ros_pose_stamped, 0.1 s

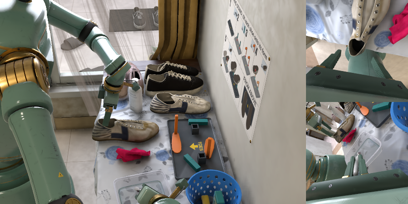R 425 -307 101, 0 83 -55, 73 -38 -57, 10. L 366 74 106, -26 5 -97, -21 -98 0, 91. Base. Camera 242 -993 1028, 21 74 -63, 96 -28 0
right_pose: {position: {x: 0.4253, y: -0.3068, z: 0.1010}, orientation: {x: -0.808, y: -0.350, z: -0.187, w: 0.435}}
right_gripper: {position: 0.0101}
left_pose: {position: {x: 0.3657, y: 0.0744, z: 0.1059}, orientation: {x: -0.986, y: 0.107, z: 0.131, w: 0.012}}
left_gripper: {position: 0.0910}
base: {forward: 0.0000, left: 0.0000, turn_left: 0.000}

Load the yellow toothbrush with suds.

right_pose: {position: {x: 0.4221, y: -0.3078, z: 0.0908}, orientation: {x: -0.815, y: -0.354, z: -0.181, w: 0.422}}
right_gripper: {position: 0.0000}
left_pose: {position: {x: 0.3661, y: 0.0742, z: 0.1054}, orientation: {x: -0.985, y: 0.107, z: 0.132, w: 0.012}}
base: {forward: 0.0001, left: 0.0001, turn_left: 0.000}
